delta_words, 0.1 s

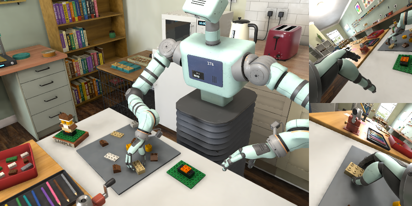R -101 714 770, 15 95 -29, -88 0 -48, 29, tips 12 17 105, 17 60 105, 4 59 105. L 232 539 568, -35 91 20, 92 30 26, 81, tips 13 10 103, 18 -89 104, 3 -90 105. Base. Camera 739, -2 48 88, 100 5 0

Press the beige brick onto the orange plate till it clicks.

R right 0 close 15t501507499i500497500m499501500 L right 0t500500500i500500500m500500500 B500500500
